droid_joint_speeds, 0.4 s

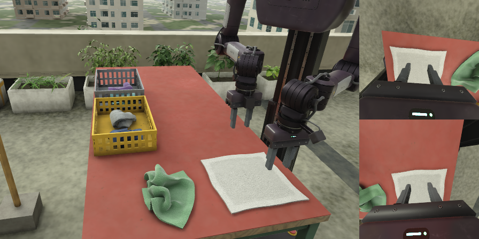R joints -9 14 -50 111 32 -93 142, 289 -27 947, 2 3 -100, -85 53 0, 44. L joints -6 -3 -3 102 -10 -96 70, 414 172 948, -1 -3 -100, 84 -54 0, 45. Torso joints 940. Base. Camera 1063 364 1391, -67 -58 -47, -68 74 5

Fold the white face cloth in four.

[-0.09, -0.09, 0.09, -0.17, -0.02, 0.18, -0.10, 0.60, -0.01, 0.03, -0.03, -0.15, 0.02, 0.17, 0.02, 0.59, 0.000, 0.000, 0.000, 0.000]
